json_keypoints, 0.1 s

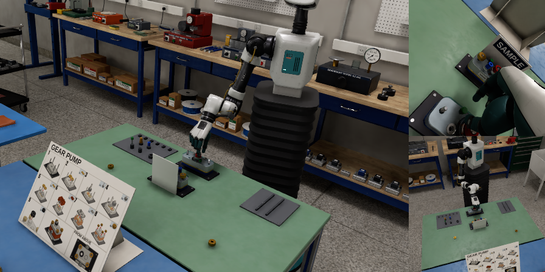R 432 -315 111, 0 0 -100, 97 -26 0, 13, tips 15 26 125, 15 65 126, 7 42 68, -10 41 60, -22 40 55. Base. Camera 1917 15 905, -88 -19 -43, -25 96 9
{"arm": {"points": [432.4, -315.8, 230.5, 416.6, -310.9, 110.5, 448.3, -319.5, 110.5], "thumb": [15.0, 25.9, 124.7], "index": [15.3, 65.4, 125.8], "middle": [6.8, 42.2, 67.8], "ring": [-9.8, 41.5, 59.8], "little": [-21.7, 39.6, 55.0]}, "base": [0.0, 0.0, 0.000]}

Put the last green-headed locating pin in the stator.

{"arm": {"points": [446.9, -328.3, 278.3, 431.7, -323.6, 158.4, 462.3, -331.6, 158.3], "thumb": [15.0, 27.9, 124.7], "index": [15.1, 65.8, 125.7], "middle": [6.8, 42.2, 71.8], "ring": [-9.8, 40.6, 63.0], "little": [-21.5, 39.5, 56.2]}, "base": [0.1, -0.2, 0.000]}
